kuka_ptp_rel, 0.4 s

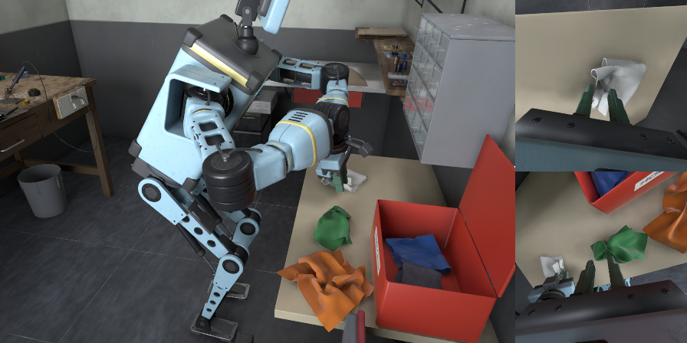R joints 108 65 -70 127 -96 83 76, 458 -251 152, 22 19 -96, -23 -94 -25, 24. L joints 120 -8 -109 89 78 -100 78, 443 -21 33, 24 44 -87, 28 82 50, 26. Torso joints 338. Base. Camera 430 -1146 672, -19 85 -49, 97 22 0

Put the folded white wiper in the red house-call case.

L: PTP_REL {A1 0.24, A2 0.44, A3 2.71, A4 1.74, A5 -0.10, A6 1.47, A7 1.06}
